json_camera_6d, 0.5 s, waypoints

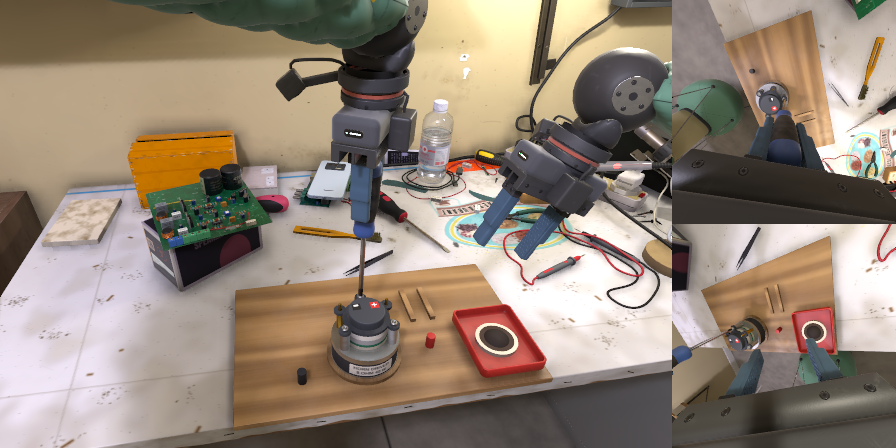R 216 22 576, -42 79 44, 89 27 37, 60. L 35 -25 524, -2 83 56, 35 -52 78, 29. Camera 1261, 1 -83 -56
{"right": {"position": [0.216, 0.022, 0.576], "rotation": [-0.169, -0.549, 0.818, 0.890, 0.271, 0.366], "gripper": 0.060}, "left": {"position": [0.035, -0.025, 0.524], "rotation": [-0.936, -0.209, 0.284, 0.353, -0.518, 0.779], "gripper": 0.029}}

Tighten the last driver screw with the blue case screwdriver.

{"right": {"position": [0.216, 0.022, 0.576], "rotation": [-0.170, -0.549, 0.818, 0.890, 0.271, 0.367], "gripper": 0.060}, "left": {"position": [0.033, -0.022, 0.526], "rotation": [-0.093, -0.559, 0.824, 0.996, -0.048, 0.079], "gripper": 0.000}}
